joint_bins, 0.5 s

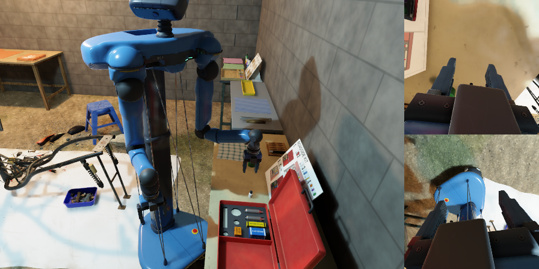R joints 18 -20 127 0 -106 2, 299 -285 95, 0 0 -100, -34 -94 0, 94. L joints 19 -8 117 1 -108 -59, 366 311 90, 0 -1 -100, -65 -76 1, 56. Torso joints 801. Base. Camera 1003 -642 980, -64 58 -51, 66 75 2

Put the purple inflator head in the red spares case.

128 128 128 128 128 128 255 211 119 136 128 128 53 152 128 128 128 128
